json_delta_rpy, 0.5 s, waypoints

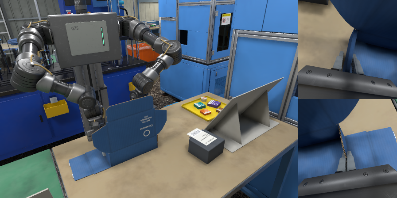R 552 -88 29, 51 3 -86, 5 -100 0, 2. L 545 148 35, 48 3 -88, 6 -100 0, 24. Base. Camera 1286 -211 633, -81 39 -43, 45 89 -4

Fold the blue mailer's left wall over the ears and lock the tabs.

{"right": {"position": {"x": 0.8, "y": -0.5, "z": -6.2}, "rotation": {"roll": 0.0, "pitch": -0.3, "yaw": -0.1}, "grip": 0.00}, "left": {"position": {"x": 1.3, "y": -0.2, "z": 3.6}, "rotation": {"roll": 0.0, "pitch": -3.2, "yaw": 0.0}, "grip": 0.00}, "base": {"forward": 0.2, "left": 0.0, "turn_left": 0.0}}
